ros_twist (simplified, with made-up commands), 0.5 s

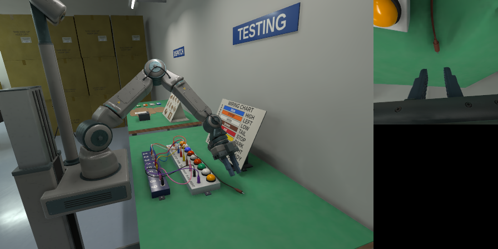R 586 -202 87, 16 -60 -78, 95 30 -3, 27. Base. Camera 195 -852 514, 28 92 -28, 95 -30 -6

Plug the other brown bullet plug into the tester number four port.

twist: {linear: {x: 0.010, y: -0.018, z: -0.035}, angular: {x: -0.06, y: -0.07, z: -0.12}}
gripper: {position: 0.027}
cmd_vel: {linear: {x: 0.000, y: 0.000}, angular: {z: 0.000}}
